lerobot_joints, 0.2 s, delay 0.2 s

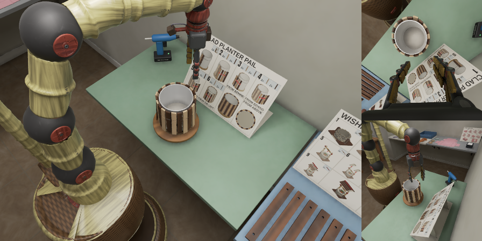R joints 3 5 10 93 0 72 37, 558 -28 314, 0 1 -100, 65 76 1, 70. Torso joints 122. Base. Camera 23 -472 1001, 40 38 -83, 69 -72 0
{"j1.pos": 3.3, "j2.pos": 5.0, "j3.pos": 9.9, "j4.pos": 92.9, "j5.pos": 0.4, "j6.pos": 71.9, "j7.pos": 36.9, "grip.pos": 53, "t1.pos": 121.6, "forward.pos": 0.0, "left.pos": 0.0, "turn_left.pos": 0.0}

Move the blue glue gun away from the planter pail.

{"j1.pos": 7.4, "j2.pos": 3.6, "j3.pos": 10.1, "j4.pos": 94.2, "j5.pos": -0.3, "j6.pos": 72.3, "j7.pos": 33.1, "grip.pos": 53, "t1.pos": 121.6, "forward.pos": 0.0, "left.pos": 0.1, "turn_left.pos": 0.0}
